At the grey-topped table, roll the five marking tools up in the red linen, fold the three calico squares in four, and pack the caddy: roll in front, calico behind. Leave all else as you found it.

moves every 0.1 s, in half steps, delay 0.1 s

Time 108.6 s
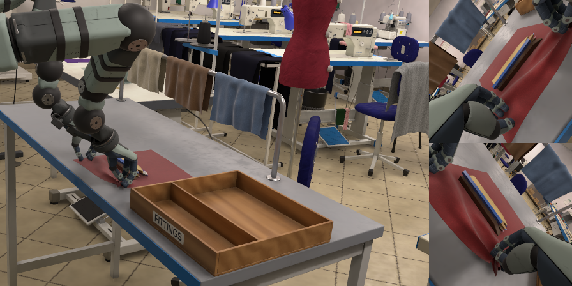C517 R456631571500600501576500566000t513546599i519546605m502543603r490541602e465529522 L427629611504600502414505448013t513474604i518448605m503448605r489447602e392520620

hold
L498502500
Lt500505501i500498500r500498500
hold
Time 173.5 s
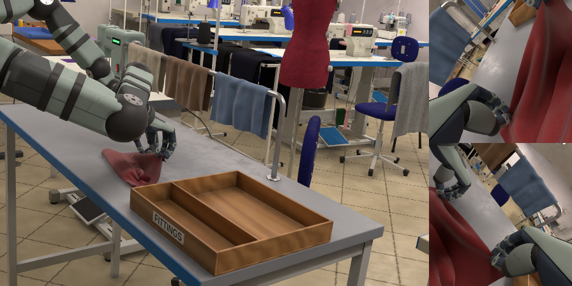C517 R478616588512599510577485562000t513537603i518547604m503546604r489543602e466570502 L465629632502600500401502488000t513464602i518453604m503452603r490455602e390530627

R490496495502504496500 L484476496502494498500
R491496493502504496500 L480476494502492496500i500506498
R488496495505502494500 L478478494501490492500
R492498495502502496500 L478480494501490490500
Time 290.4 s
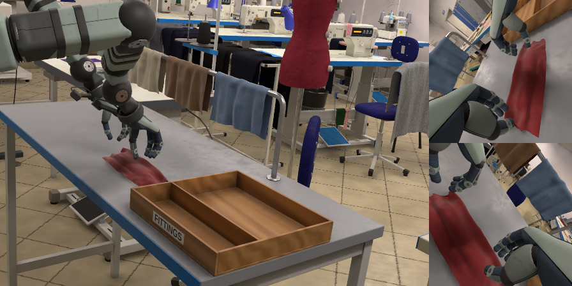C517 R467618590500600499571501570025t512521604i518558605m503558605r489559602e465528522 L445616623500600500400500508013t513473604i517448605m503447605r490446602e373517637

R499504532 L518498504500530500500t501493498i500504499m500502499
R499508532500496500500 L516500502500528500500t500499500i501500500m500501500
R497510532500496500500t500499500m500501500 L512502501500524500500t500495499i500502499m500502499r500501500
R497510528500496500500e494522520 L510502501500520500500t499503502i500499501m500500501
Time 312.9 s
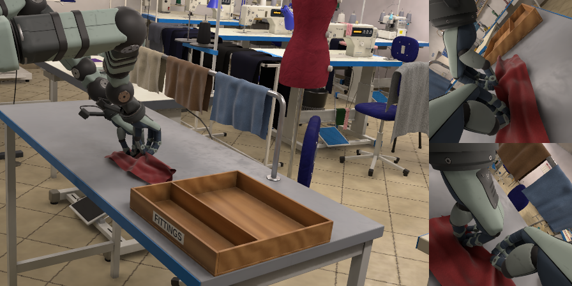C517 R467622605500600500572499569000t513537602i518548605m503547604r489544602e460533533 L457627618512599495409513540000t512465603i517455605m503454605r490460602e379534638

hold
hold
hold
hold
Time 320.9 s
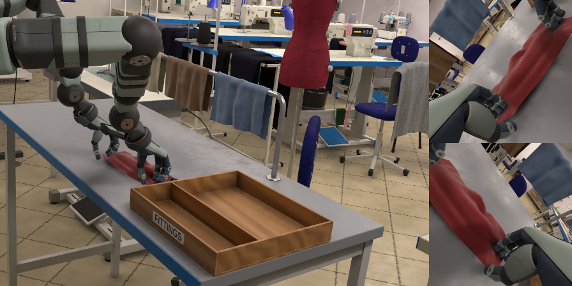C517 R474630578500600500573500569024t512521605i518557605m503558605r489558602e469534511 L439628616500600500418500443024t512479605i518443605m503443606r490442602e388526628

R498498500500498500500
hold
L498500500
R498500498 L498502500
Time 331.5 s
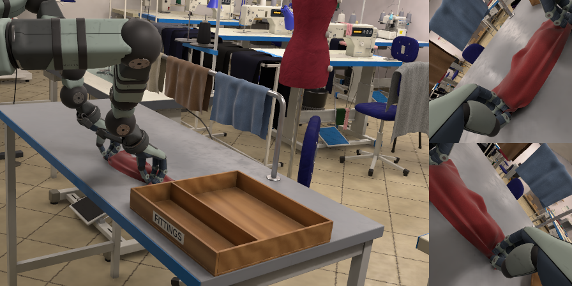C517 R473631578504600504572495569000t513537602i518548605m503547604r489544602e470535510 L441630617500600500418500443000t514463601i518453604m504453603r490455602e388527628

hold
hold
hold
hold
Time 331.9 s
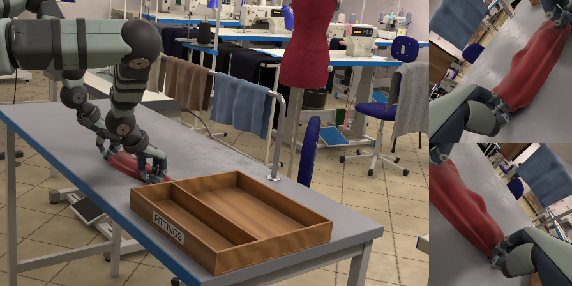C517 R473631578504600504572495569000t513537602i518548605m503547604r489544602e470535510 L441630617500600500418500443000t514463601i518453604m504453603r490455602e388527628

hold
hold
hold
Li499504499
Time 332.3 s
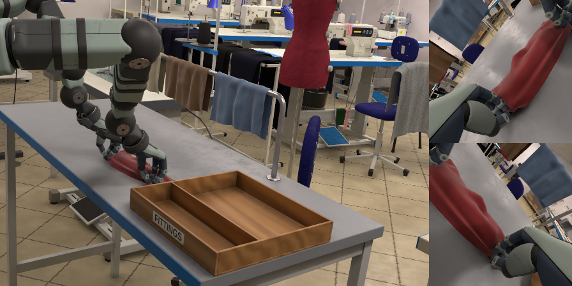C517 R473631578504600504572495569000t513537602i518548605m503547604r489544602e470535510 L441630617500600500418500443000t514463601i518452604m504453603r490455602e388527628

hold
hold
Lm500501500
hold
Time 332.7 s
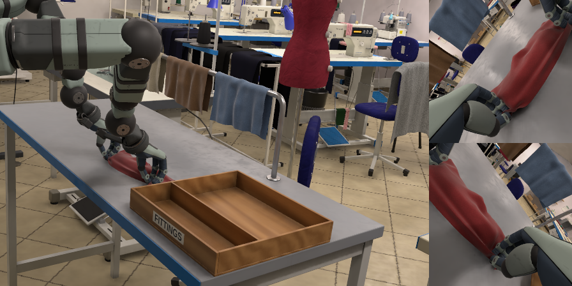C517 R473631578504600504572495569000t513537602i518548605m503547604r489544602e470535510 L441630617500600500418500443000t514463601i517453604m504453603r490455602e388527628

Lt500494498
hold
hold
hold
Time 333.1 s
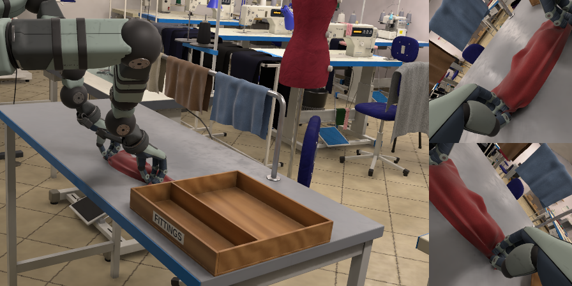C517 R473631578504600504572495569000t513537602i518548605m503547604r489544602e470535510 L441630617500600500418500443000t514463602i517453604m504453603r490455602e388527628

hold
hold
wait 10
R496500498 L496502500
R496498498 L496498500
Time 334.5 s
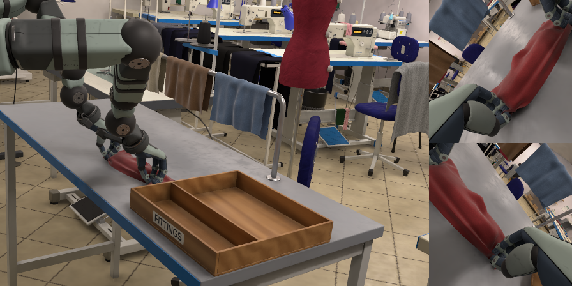C517 R473631578504600504572495569000t513537602i518548605m503547604r489544602e470535510 L441630617500600500418500443000t514463602i517453604m504453603r490455602e388527628

R498492500m500498500 L498494500
R498486500 L498488500
R498484500 L498484500
R498484498 L496484500
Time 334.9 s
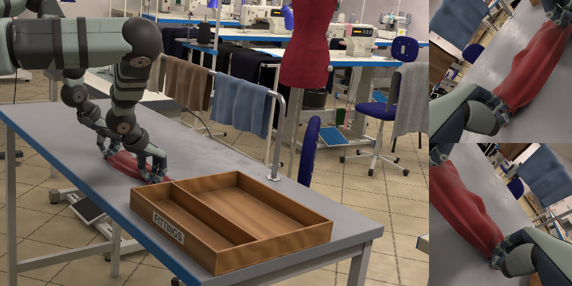C517 R473630578503600503572495569000t513537602i518547605m503546604r489544602e470534509 L441628617500600500418500443000t513463602i517452604m504454603r490455602e387525628

R498484500 L498486500
R498484500 L498488500
R498488500 L498490500
R498492500 L498492498i500505498
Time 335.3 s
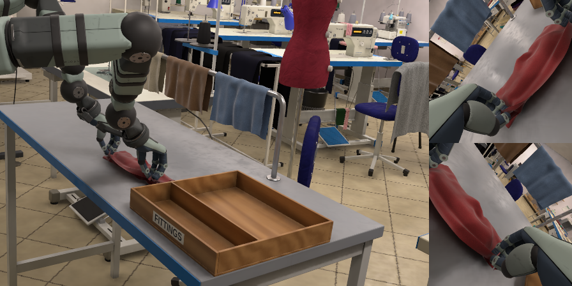C517 R473627578503600504572495569000t513537602i518547605m503546604r489544602e469532509 L441626617500600500418500443000t513463602i517452604m504454603r490455602e387523628

R498494500 L498494498
hold
hold
hold
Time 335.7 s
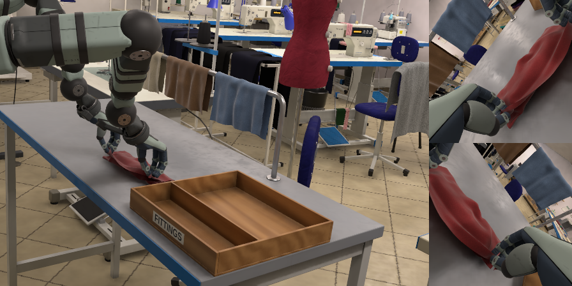C517 R473626578503600503572495569000t513537602i518547605m503546604r489544602e469531509 L441625617500600500418500443000t513462601i517452604m504454603r490455602e387523628

hold
hold
R496500500
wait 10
R500492502 L500492502
R504486504498502502500 L504486504
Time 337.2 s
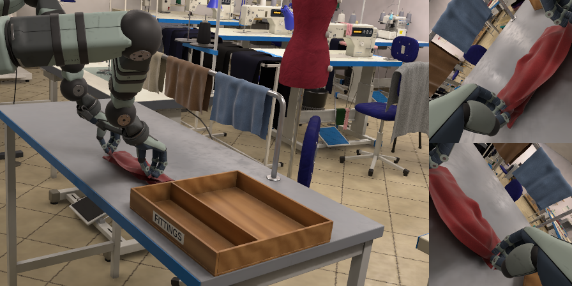C517 R473625578503600503572495569000t513537602i518547605m503546604r489544602e469531509 L441624617500600500418500443000t513462601i517452604m504454603r490455602e386523628

R506478505 L506478505
R509474507496500502500 L509470509
R515468511496502504500 L515464513
R520466518496502504500 L522464518
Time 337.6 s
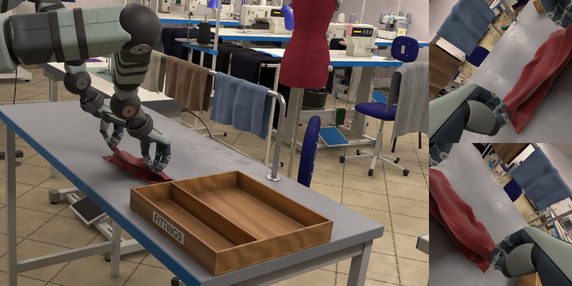C517 R476620580501600501573499568000t513537602i518548605m503546604r489544602e468527510 L444618619500600500418500443000t513462601i517452604m504454603r490455602e385519628

R526470521498502502500 L528470523
R532474525 L532474525
R534480527500502500500 L536480526
R534486527 L538484526
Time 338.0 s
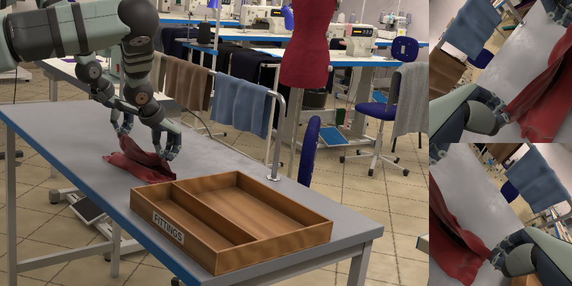C517 R483615585500600499574500568000t513537602i518548605m503546604r489544602e467525512 L451613625500600500418500443000t513462601i517452604m504454603r490455602e384517628

R536492528502502500500e498512518 L537492528
R535498530e498518522 L537498530
R534506527500502500500e497524528 L537506528
R534512527 L536514528502498498500
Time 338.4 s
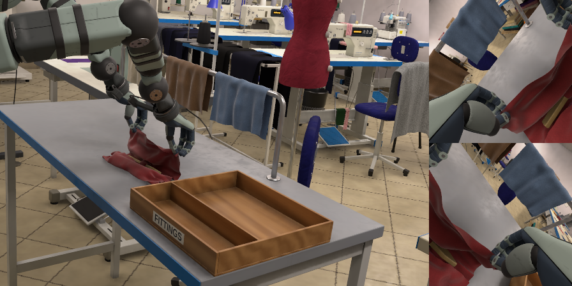C517 R491615591500600500575500567000t513537602i518548605m503546604r489544602e467528517 L460612631500600500418499443000t513462601i517452604m504454603r490455602e387520627

R532516525500502500500 L536518526
R532520523 L532522525500500500500
R530526523 L530526523
R526528521 L526530521
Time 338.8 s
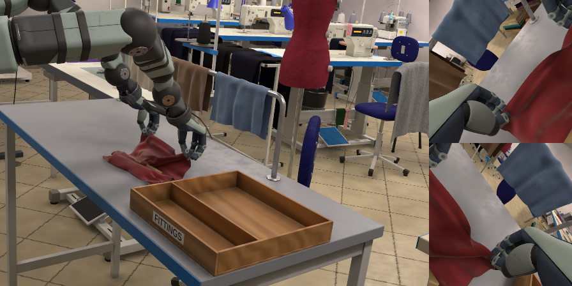C517 R498620597500600500575500566000t513537602i518548605m503546604r489544602e465533523 L467617637500600500418500442000t513462601i517452604m504454603r490455602e391527625

R523528516 L523530516
R517526514 L519526514
R513522509 L513524509
R511516507 L509520509
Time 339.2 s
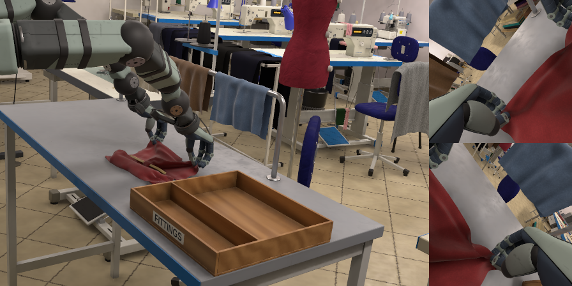C517 R503626601500600500575500566000t513537602i518548605m503546604r489544602e464539528 L472624640500600500418500442000t513462601i517452604m504454603r490455602e394534622

R506514505r500499500 L505514507
R504510502 L504508504
L502504502
hold
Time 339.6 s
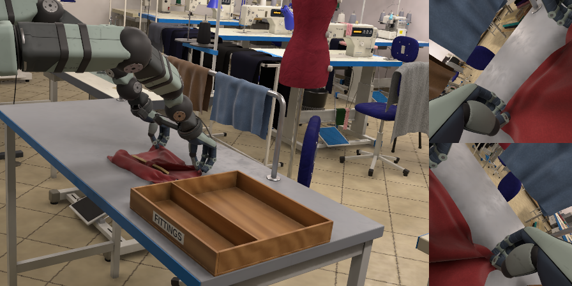C517 R504628602500600500575500566000t513537602i518548605m503546604r489543602e463542529 L474626641500600500418500442000t513462601i517452604m504454603r490455602e395538621

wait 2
R498498500
hold
L498504500
L500508500
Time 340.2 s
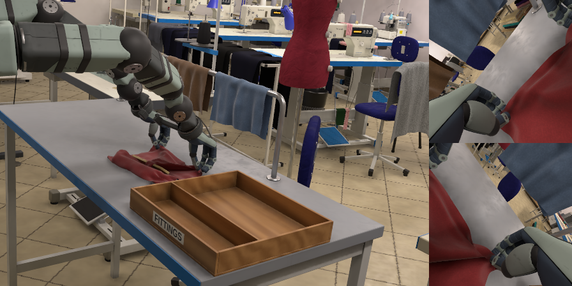C517 R504628602500600500575500566000t513537602i518548605m503546604r489543602e463542530 L474626641500600500418500442000t513462601i517452604m504454603r490455602e396538621

L500508500
hold
L498500500t501498500i500503500m500499501r500499500
Lt500505502i500499501m500497502r500495500
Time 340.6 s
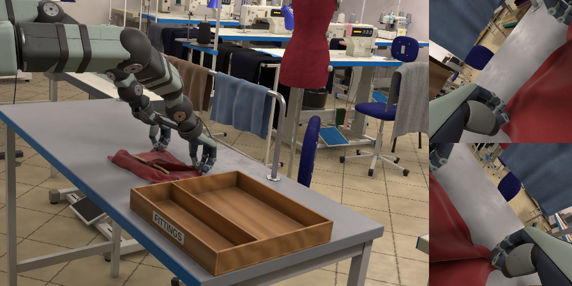C517 R504628602500600500575500566000t513537602i518548605m503546604r489543602e463542530 L474628642500600500418500442000t513462601i517452604m504454603r490455602e396540621

L500498500t500512503i500494501m500493502r500491500
L500494502t499510503i500497501m500496501r500495500
L500484502500498500500t500510501i500494500m500495500r500494500
L500472502t500507500i500495500m500495500r500495500
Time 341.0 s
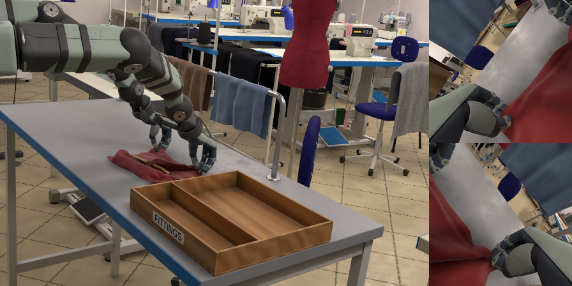C517 R504628602500600500575500566000t513537602i518548605m503546604r489543602e463542530 L475627642500600500418500442011t513472605i518448606m504448605r490448602e396539620

L497460494498496500500m500496500r500496500
L491454487498494502500t500501500i500499500m500499500r500499500
L484462474498492504500t500501500i500499500m500499500
L478478460495490506500t500499500i500501500m500501500e500484496
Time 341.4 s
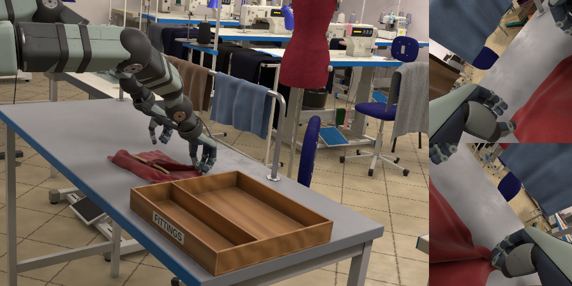C517 R504628602500600500575500566000t513537602i518548605m503546604r489543602e463542530 L474619640499600499421499439020t513477604i518444605m504444605r490444602e395532620

L474488453495488506500
L472492453495488508500t499500500i501500500m499500500
L475500451495488508500t500500501i500501500m500501500
L477508452495490506500t500501500i499500500
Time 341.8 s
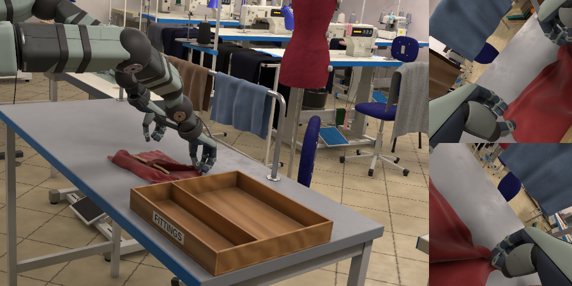C517 R504628602500600500575500566000t513537602i518548605m503546604r489543602e463542530 L469617630495600495426493433019t513476604i518445605m503445605r490444602e396529619

L478514458495492506500t500499500i500501500
L479512464496492504500t500499500
L483510470496494504500
L486508475496496504500r500501500
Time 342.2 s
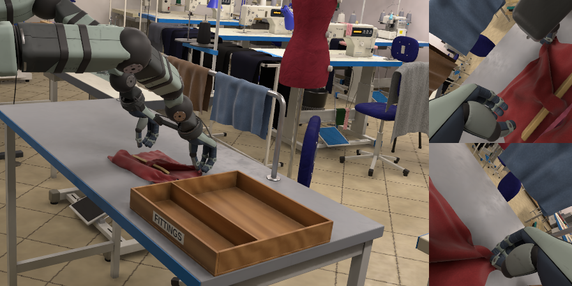C517 R504628602500600500575500566000t513537602i518548605m503546604r489543602e463542530 L465620622492599492431489428018t513476605i518445605m503446605r490444602e397529617

L488506481
L491504487500498502500
L495502493500498500500
hold
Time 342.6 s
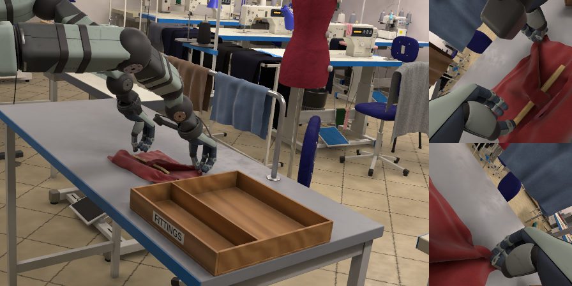C517 R504628602500600500575500566000t513537602i518548605m503546604r489543602e463542530 L463621618491599490433486427017t513476605i518446605m503446605r490445602e397529616

hold
hold
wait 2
L498500498
L500502498
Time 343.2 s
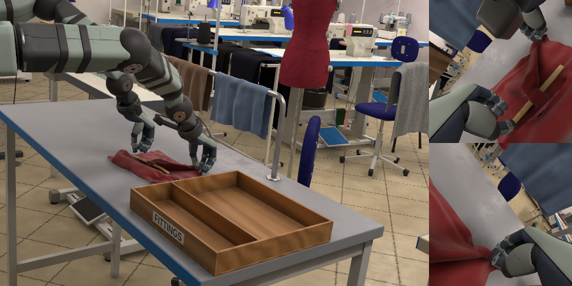C517 R504628602500600500575500566000t513537602i518548605m503546604r489543602e463542530 L463622618491599490433486427017t513476605i518446605m503446605r490445602e397530616

L502504498
L504506496
L504508496
L502510496
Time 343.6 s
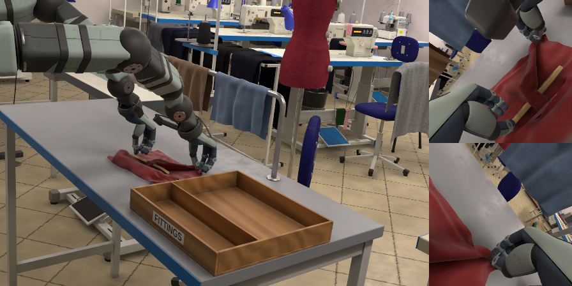C517 R504628602500600500575500566000t513537602i518548605m503546604r489543602e463542530 L465623617491599490433486427017t513476605i518446605m503446605r490445602e398531615

L500510498
L498510500
L498510500
L496510500
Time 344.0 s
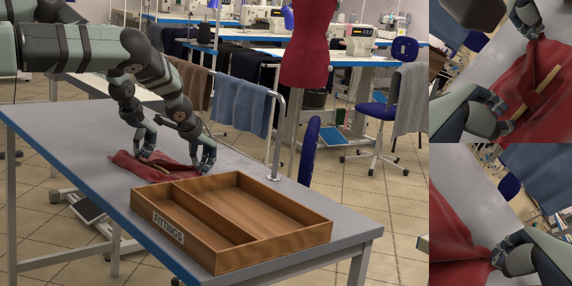C517 R504628602500600500575500566000t513537602i518548605m503546604r489543602e463542530 L465626617491599490433486427017t513476605i518446605m503446605r490445602e399533614

L496508500
L496506500
L498504500
hold
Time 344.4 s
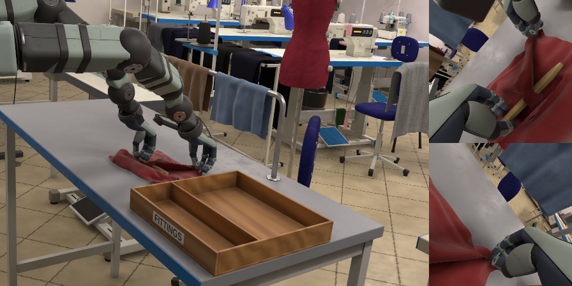C517 R504628602500600500575500566000t513537602i518548605m503546604r489543602e463542530 L465627617491599490433486427018t513476605i518446605m503446605r490445602e399534614

hold
hold
hold
hold
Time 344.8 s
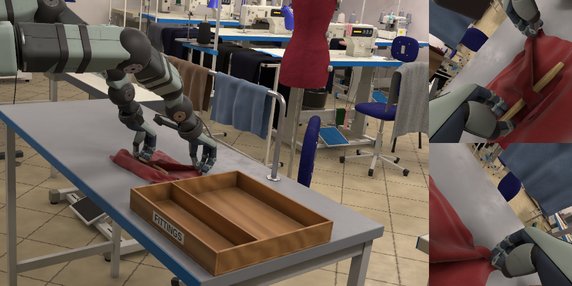C517 R504628602500600500575500566000t513537602i518548605m503546604r489543602e463542530 L465628617491599490433486427018t513476605i518446605m503446605r490445602e399534614

hold
hold
hold
hold
